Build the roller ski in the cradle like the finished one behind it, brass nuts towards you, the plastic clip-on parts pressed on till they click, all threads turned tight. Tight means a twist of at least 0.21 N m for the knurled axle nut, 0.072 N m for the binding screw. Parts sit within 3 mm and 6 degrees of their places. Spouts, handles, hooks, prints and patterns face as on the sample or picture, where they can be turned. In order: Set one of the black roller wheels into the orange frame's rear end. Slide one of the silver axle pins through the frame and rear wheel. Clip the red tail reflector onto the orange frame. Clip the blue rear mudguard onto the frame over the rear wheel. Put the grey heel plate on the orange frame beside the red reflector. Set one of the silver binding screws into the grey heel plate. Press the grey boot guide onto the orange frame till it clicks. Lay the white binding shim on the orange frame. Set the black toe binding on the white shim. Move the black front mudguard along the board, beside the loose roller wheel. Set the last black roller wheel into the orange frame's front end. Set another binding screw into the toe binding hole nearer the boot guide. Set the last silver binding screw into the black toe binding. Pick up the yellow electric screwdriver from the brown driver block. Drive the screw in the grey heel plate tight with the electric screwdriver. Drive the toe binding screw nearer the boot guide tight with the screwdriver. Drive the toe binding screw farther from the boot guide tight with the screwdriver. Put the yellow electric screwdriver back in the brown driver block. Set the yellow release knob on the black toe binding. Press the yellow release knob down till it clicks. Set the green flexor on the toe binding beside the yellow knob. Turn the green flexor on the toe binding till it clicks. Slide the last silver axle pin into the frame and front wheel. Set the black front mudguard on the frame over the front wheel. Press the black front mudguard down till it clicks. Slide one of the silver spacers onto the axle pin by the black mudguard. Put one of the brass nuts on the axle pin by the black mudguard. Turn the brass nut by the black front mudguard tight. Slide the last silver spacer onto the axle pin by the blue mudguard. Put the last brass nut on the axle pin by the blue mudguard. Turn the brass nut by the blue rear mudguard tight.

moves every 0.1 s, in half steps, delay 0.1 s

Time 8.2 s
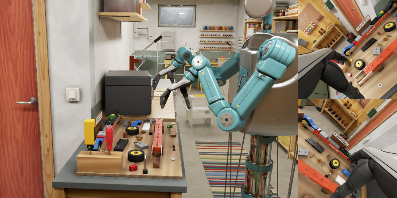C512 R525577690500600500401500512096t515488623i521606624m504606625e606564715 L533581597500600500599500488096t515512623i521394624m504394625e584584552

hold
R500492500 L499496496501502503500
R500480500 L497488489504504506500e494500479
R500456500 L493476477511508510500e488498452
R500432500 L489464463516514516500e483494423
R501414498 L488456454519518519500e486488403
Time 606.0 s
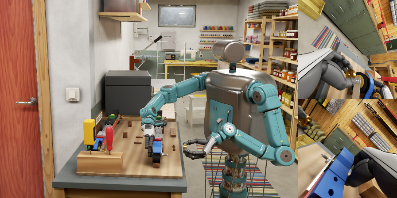C512 R504635587498594466495466406008t515530625i515564627m507544574e530586691 L545627584400500505504436576020t515472624i524436625m507437625e658640596

Rt502515495i503484494
Rt501509497i501491497m500500497
Rm500500497
Rm500500497
Rm500500497
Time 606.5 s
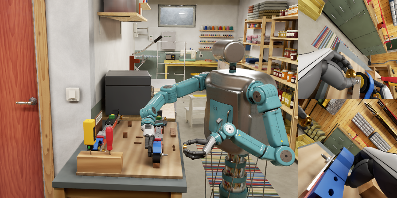C512 R504635587498594466495466406007t515531624i515563625m507544570e531586691 L545627584400500505504436576020t515472624i524436625m507437625e658640596

Lt502487497
Rm500500497
R503500499
hold
Rm500500497
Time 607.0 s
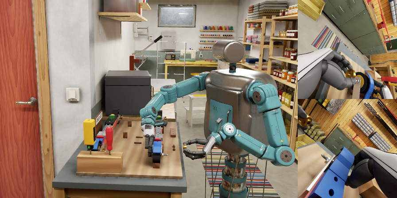C512 R504635587498594466495466406007t515531624i515563625m507544566e531586691 L545627584400500505504436576021t515472624i524436625m507437625e658640596

R502500501
hold
Rt502510497i502490497m500501498
Rt502513497i502487496 L498500499
Rt502515496i502484495 L489508501e491510520
Rt503517495i503482494 L479518501e481520540
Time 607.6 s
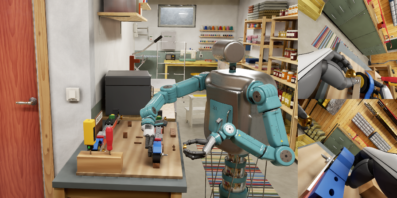C512 R504635587498594466495466406007t515531624i515563625m507545563e530586692 L545627584400500505504436576021t515472624i524436625m507437625e658640596

Rt503519494i504481493 L461532502e466526558
R503500499t503519493i504480492 L448540504e455526567
L446536503500498500500e450520562
L454528504e456512538
L468514502
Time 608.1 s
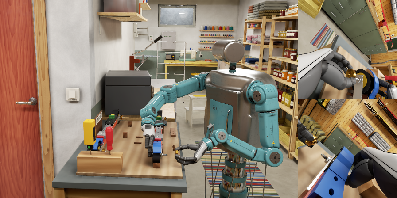C512 R503635587498594466495466406007t515532624i517562625m507545562e531586692 L534635585400500505504436576021t515472624i524436625m507437625e649646610

L482504503
L494498500
hold
hold
L500500500t503486497
